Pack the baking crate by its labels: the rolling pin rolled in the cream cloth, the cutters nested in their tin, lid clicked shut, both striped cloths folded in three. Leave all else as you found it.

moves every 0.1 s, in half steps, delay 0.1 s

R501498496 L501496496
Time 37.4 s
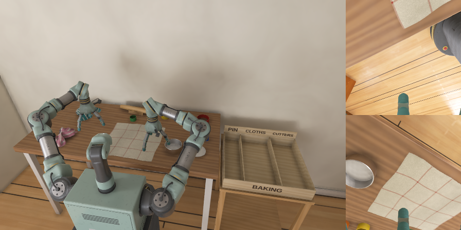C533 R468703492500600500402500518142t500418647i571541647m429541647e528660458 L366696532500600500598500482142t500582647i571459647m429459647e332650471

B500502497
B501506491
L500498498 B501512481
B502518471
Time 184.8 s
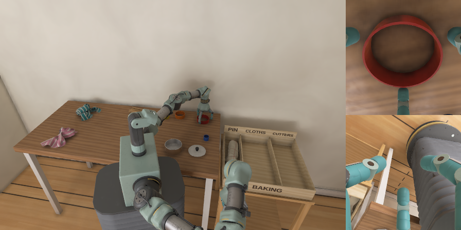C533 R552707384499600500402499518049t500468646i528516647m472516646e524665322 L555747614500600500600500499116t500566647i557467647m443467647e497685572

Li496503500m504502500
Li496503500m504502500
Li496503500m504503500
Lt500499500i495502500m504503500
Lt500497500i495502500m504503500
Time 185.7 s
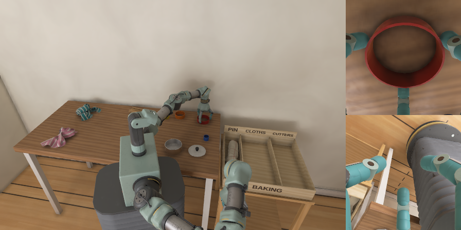C533 R552707384499600500402499518049t500468646i528516647m472516646e524665322 L555747614500600500600500499095t500557647i547473647m452473647e497685572

Lt500495500i490505500m509505500
Lt500490500i485508499m514508499
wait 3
L496476493
L492454484
L483432465
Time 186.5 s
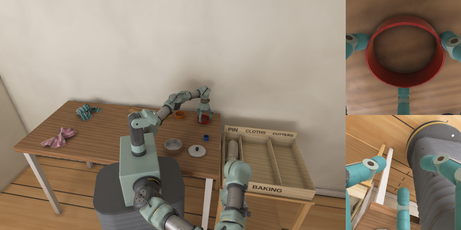C533 R552707384499600500402499518049t500468646i528516647m472516646e524665322 L555746614500600500600500499092t500556647i545474647m454474647e497684572

L474426445
L464434424498500500500
L457448410
L453468401
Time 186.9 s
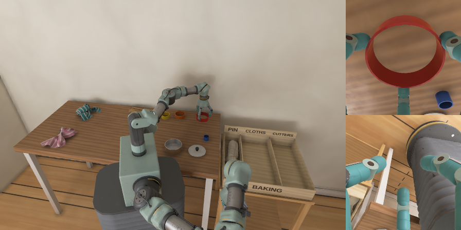C533 R551707384499600500402499518049t500468646i528516647m472516646e524665322 L551735604500600500600500499092t500556647i545474647m454474647e487676576

L450482396
L449492394
L449494392
L448494391
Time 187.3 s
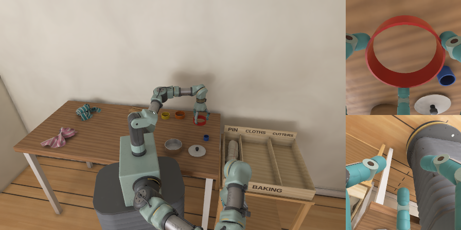C533 R552707384499600500402499518049t500468646i528516647m472516646e524665322 L543732587500600500600500499092t500556647i545474647m454474647e473675581

L449494394
L447496393
L449496394
L449496394
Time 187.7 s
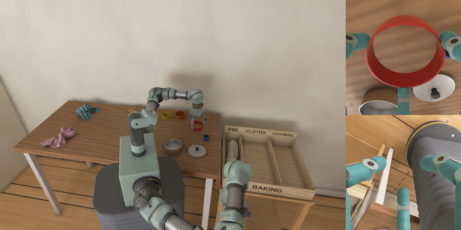C533 R551707384499600500402499518049t500468646i528516647m472516646e524665322 L535732569500600500600500499092t500556647i545474647m454474647e466677583

L449494394e496494499
L449496394
L449496394
L447496393
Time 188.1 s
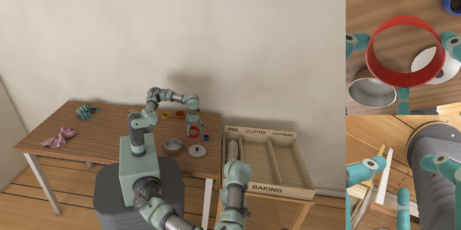C533 R552707384499600500402499518049t500468646i528516647m472516646e524665322 L527731551500600500600500500092t500556647i545474647m454474647e464677583

L450496398
L458496416
L470496437
L482496465
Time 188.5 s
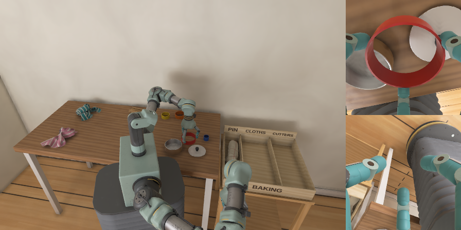C533 R552707384499600500402499518049t500468646i528516647m472516646e524665322 L519731535500600500600500499092t500556647i545474647m454474647e467675583

hold
Li487508499m513507499
hold
hold
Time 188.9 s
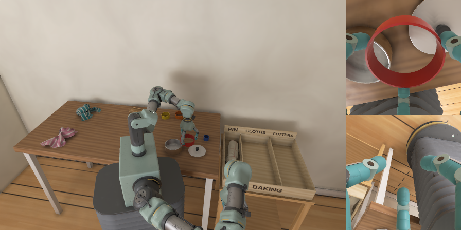C533 R552707384499600500402499518049t500468646i528516647m472516646e524665322 L518731531500600500600500499092t500556647i545474647m454474647e469675582

hold
hold
L500498502
hold
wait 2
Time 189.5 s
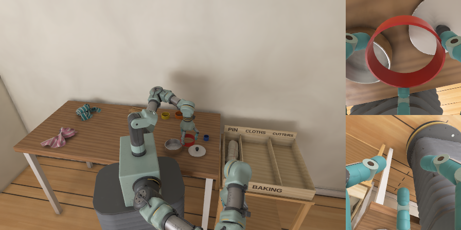C533 R552707384499600500402499518049t500468646i528516647m472516646e524665322 L518731532500600499600500499092t500556647i545474647m454474647e468675582

hold
B496502500
B484506500
B469511499
B458515499
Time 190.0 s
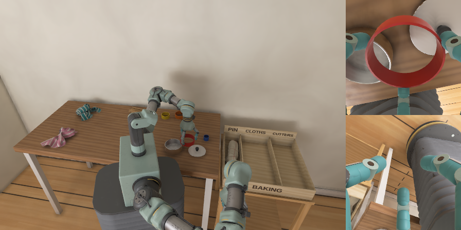C533 R551708384499600500402499518049t500468646i528516647m472516646e522665322 L517731532499600500600501499092t500556647i545474647m454474647e466675583

L485494503500500498500 B455516500
B462514500
B477509500
hold
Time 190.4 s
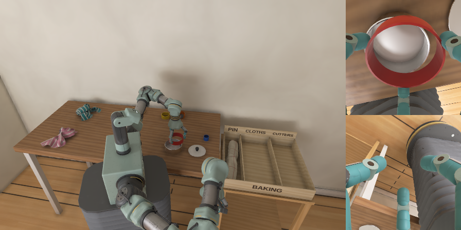C533 R532706387500600500402500518049t500468646i528516647m472516646e505665325 L499731535501600500600499499092t500556647i545474647m454474647e449675586

hold
hold
hold
hold
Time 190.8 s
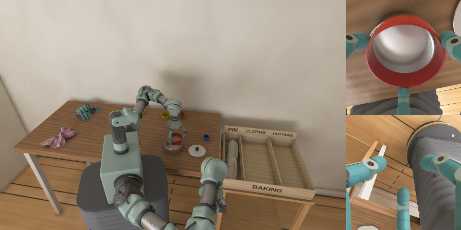C533 R531707388499600500402499518049t500468646i528516647m472516646e503665326 L498731536499600500600501499092t500556647i545474647m454474647e448674586

hold
hold
hold
hold
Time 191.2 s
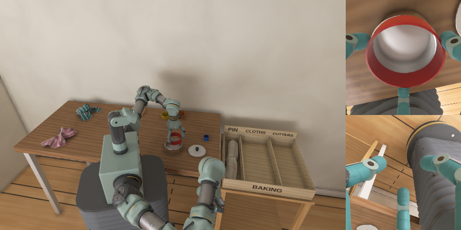C533 R529707388500600500402500518049t500468646i528516647m472516646e503665325 L496731536500600500600500499092t500556647i545474647m454474647e447675586

hold
hold
hold
L495500497
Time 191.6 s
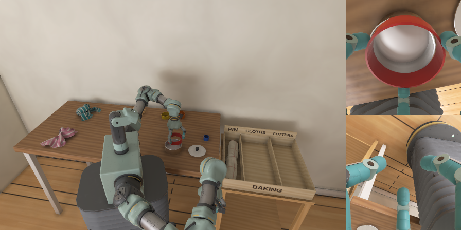C533 R530707388499600500402499518049t500468646i528516647m472516646e503665325 L497731536500600500600500499092t500556647i545474647m454474647e448675586

L493504494m512508499
L488508489
L484512488
L482512488
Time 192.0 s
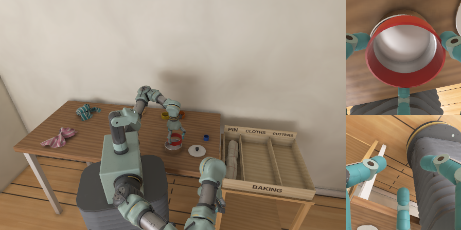C533 R530707388499600500402499518049t500468646i528516647m472516646e503665325 L496732535500600500600500499092t500556647i545474647m453474647e448675586

L484514488
L488516491
L493520494
L496522499
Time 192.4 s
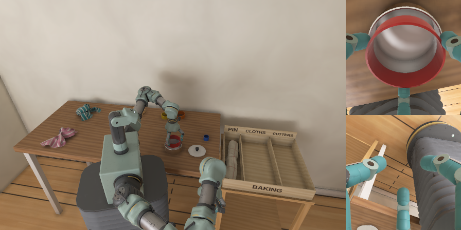C533 R530707388499600500402499518049t500468646i528516647m472516646e503665325 L494734533500600500600500499092t500556647i545474647m453474647e448676586

L498522500
L498520500
R498498500 L498514500
Li488509499m513507499
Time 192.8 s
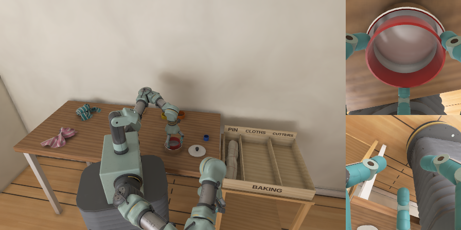C533 R530707388499600500402499518049t500468646i528516647m472516646e503665325 L493739533500600500600500499092t500556647i545474647m453474647e448678587

hold
hold
Lt500493500i491506499m510505500
Lt500497500i497502500m503502500
Lt500501500i500499500m499500500
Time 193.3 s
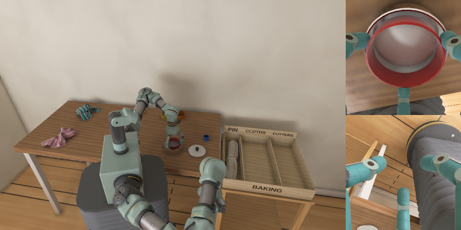C533 R530707388499600500402499518049t500468646i528516647m472516646e503665325 L493740533500600500600500499092t500556647i545474647m454474647e448678587

Lt500502500i502499500m498499500
Lt500503500i503499500m497499500
Lt500504500i503498500m497498500
Lt500502500i504497500m496498500
Lt500499500m497498500
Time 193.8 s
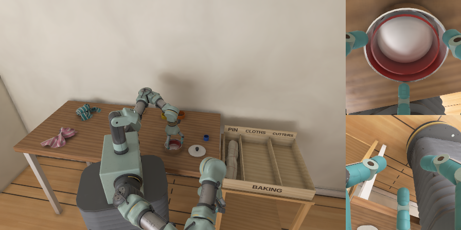C533 R530707388499600500402499518049t500468646i528516647m472516646e503665325 L493740533500600500600500499102t500561647i550472647m449472647e448678587

Lt500499500
Lm500499500
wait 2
L500478510
L502462525
L508454555
L512464581
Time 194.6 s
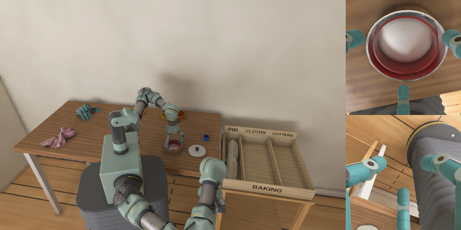C533 R530707388499600500402499518049t500468646i528516647m472516646e503665325 L494738534500600500600500499103t500560647i551470647m448470647e447678587

L517478605
L518490617
L519496621
L519498621
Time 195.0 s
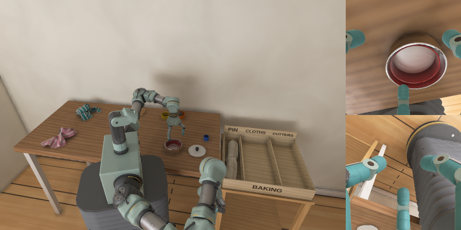C533 R530707388500600500402499518049t500468646i528516647m472516646e503665325 L496733550500600499600500499103t500560647i551470647m448470647e438681589

L519498621
L519498621
L519498621e492498500
L519498621
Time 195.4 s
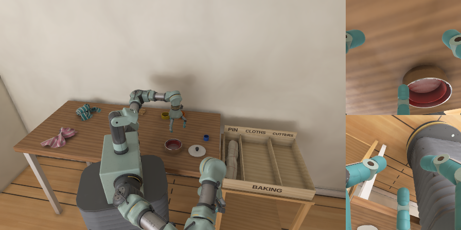C533 R530707388499600500402499518049t500468646i528516647m472516646e503665325 L500733571500600499600500499103t500560647i551470647m448470647e432684590

L519496621
L519496621
L519498621
L519496621
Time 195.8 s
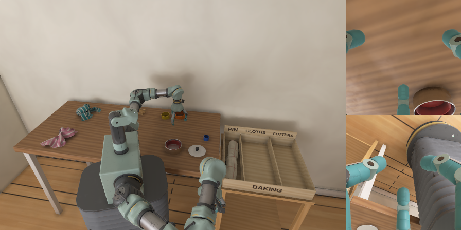C533 R530707388499600500402499518049t500468646i528516647m472516646e503665326 L503733592500600499600500499103t500560647i551470647m448470647e433683589

L519496621
L519498620
L520508618
L520518609
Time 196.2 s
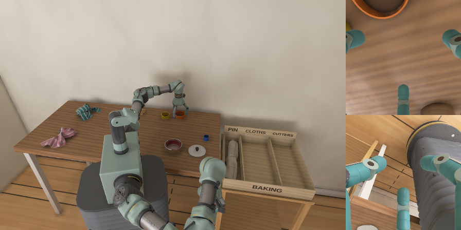C533 R530707388500600500402499518049t500468646i528516647m472516646e503665326 L506733611500600499600500499103t500560647i551470647m448470647e440680588

L514524588
L511522560
L505514532
L502504511502502499500
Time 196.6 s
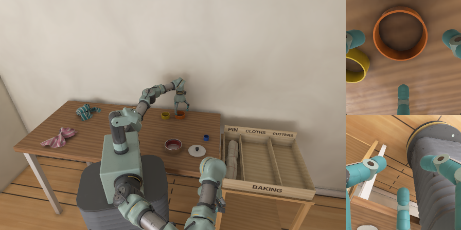C533 R530707388499600500402499518049t500468646i528516647m472516646e503665325 L509737630499600499600501499103t500560647i551470647m448470647e454680585

hold
L499496496502500499500
hold
hold
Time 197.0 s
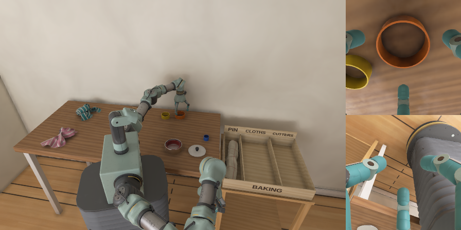C533 R530707388500600500402499518049t500468646i528516647m472516646e503665325 L509738632500600500600500499103t500560647i551470647m448470647e456681585

hold
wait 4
L497496495
hold
hold
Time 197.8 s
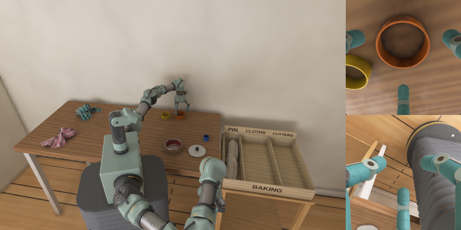C533 R530707388499600500402499518049t500468646i528516647m472516646e503665325 L509738631500600500600500499103t500560647i551470647m448470647e455681585

hold
L497502497
L497510497
L496520499
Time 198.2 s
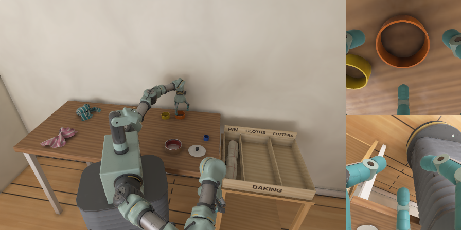C533 R530707388499600500402499518049t500468646i528516647m472516646e503665325 L509738631500600500600500499103t500560647i551470647m448470647e455681585

L496526499
L496528499
L497528497
L497522497
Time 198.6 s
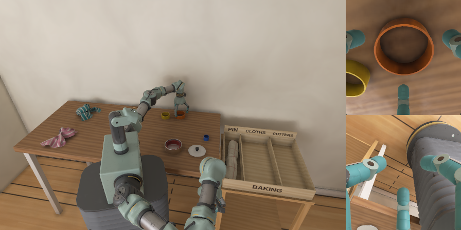C533 R530707388499600500402499518049t500468646i528516647m472516646e503665325 L509743631500600500600500499103t500560647i551470647m448470647e454683586

L497516497
hold
hold
hold
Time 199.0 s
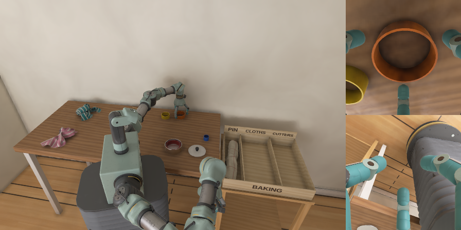C533 R530707388499600500402499518049t500468646i528516647m472516646e503665325 L508747632500600500600500499103t500560647i551470647m448470647e454685586

Lt500495500i497502500m503502500
Li496502500m504502500
Li496502500
Lt500498500i496502500m504502500
Li496502500m504502500
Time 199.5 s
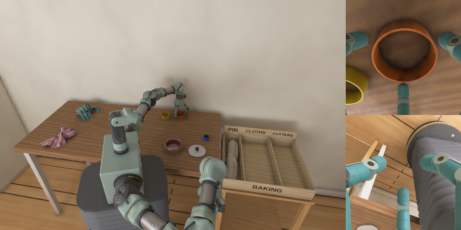C533 R530707388499600500402499518049t500468646i528516647m472516646e503665325 L508747632500600500600500499095t500555647i548472647m452472647e454685586

Lt500498500i496502500m504502500
Lt500497500i496503500m504502500
Li496503500m504502500
Lt500497500i496503500m504503500
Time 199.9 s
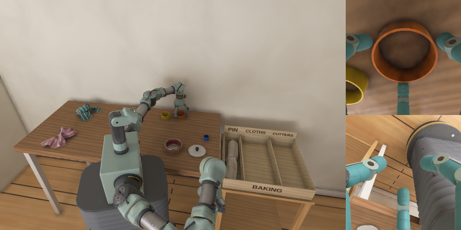C533 R530707388499600500402499518049t500468646i528516647m472516646e503665325 L508746632500600500600500499086t500553647i543475647m456475647e454685586

Lt500496500i496502500m504503500
Lt500496500i495502500m504503500
Lt500500499i499500500m501500500
Lt500496499i495503499m506503499
Lt500492499i490506498m511506498
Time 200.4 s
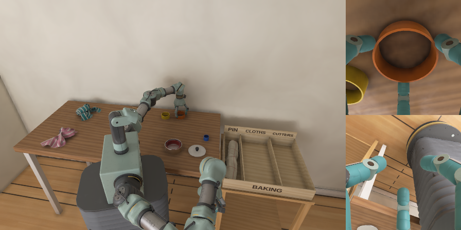C533 R530707388499600500402499518049t500468646i528516647m472516646e503665325 L508746632500600500600500499080t500550647i540477647m459477647e454685586

Lt500489499i486508497m514508497
hold
hold
L497476493
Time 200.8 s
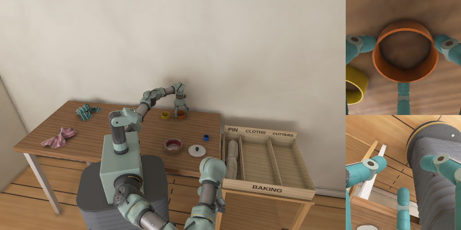C533 R530707388499600500402499518049t500468646i528516647m472516646e503665325 L508747632500600500600500499077t500549646i539478646m460477646e454685586

L497452485
L494428466498500500500
L489420444
L484430420
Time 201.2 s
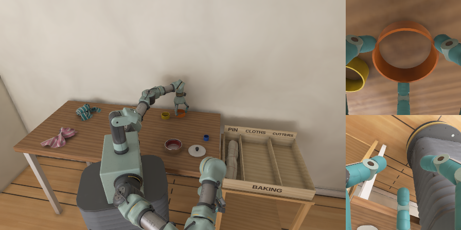C533 R530707388499600500402499518049t500468646i528516647m472516646e503665325 L508739629500600500600500499077t500549646i539478646m460477646e452682586

L483448406
L482470395
L481486389e447506508
L480494384
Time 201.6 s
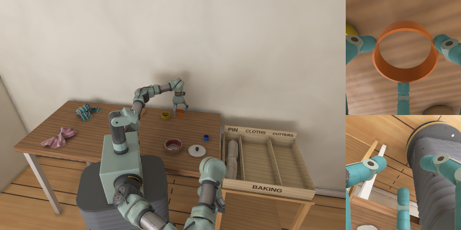C533 R530707388499600500402499518049t500468646i528516647m472516646e503665325 L506731613501600500600499499077t500549646i539478646m460477646e441680588

L478496382
L478496382
L480496382
L480498382
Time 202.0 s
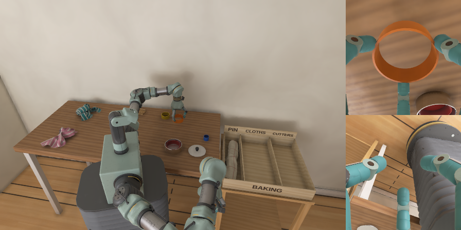C533 R530707388499600500402499518049t500468646i528516647m472516646e503665325 L503731594501600500600499499077t500549646i539478646m460477646e433682589

L480498382
L478498382
L478496382
L480496384
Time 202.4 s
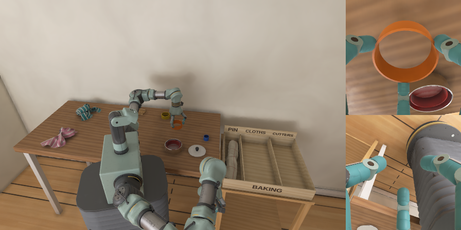C533 R530707388499600500402499518049t500468646i528516647m472516646e503665326 L500731576500600500600500499077t500549646i539478646m460477646e432683590

L480496384e528478494
L480498384
L480498384
L480502384
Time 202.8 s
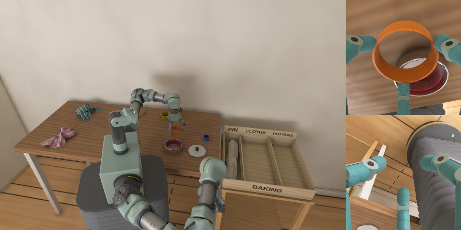C533 R530707388499600500402499518049t500468646i528516647m472516646e503665326 L497731557500600500600500499077t500549646i539478646m460477646e435681589

L481506389
L483510408
L487510433
L492506463
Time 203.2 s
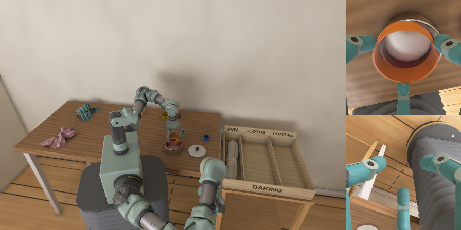C533 R530707388499600500402499518049t500468646i528516647m472516646e503665326 L494732536500600500600500499077t500549646i539478646m460477646e444677587

hold
hold
hold
hold
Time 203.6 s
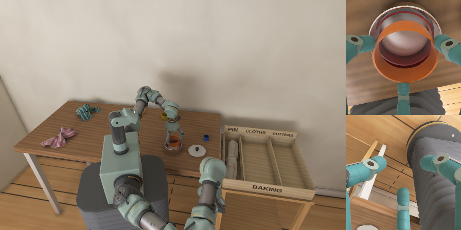C533 R530707388499600500402499518049t500468646i528516647m472516646e503665326 L494733533500600500600500499077t500549646i539478646m460477646e447676586

hold
hold
L500498502
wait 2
L498498500
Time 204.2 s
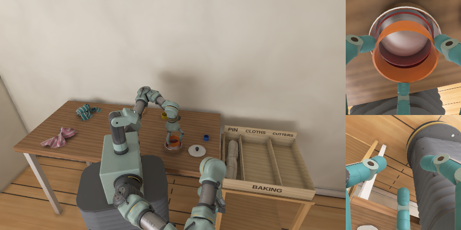C533 R530707388499600500402499518049t500468646i528516647m472516646e503665326 L494733533500600499600500499077t500549646i539478646m460477646e447676586

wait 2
L498502500
L498506500502500500500
L496512499
L497514497
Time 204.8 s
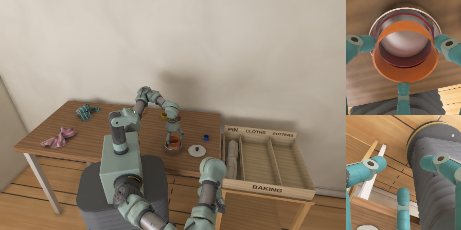C533 R530707388499600500402499518049t500468646i528516647m472516646e503665326 L494734534500600500600500499077t500549646i539478646m460477646e447676586

L497516497
L496518499
L498518500
L498518500
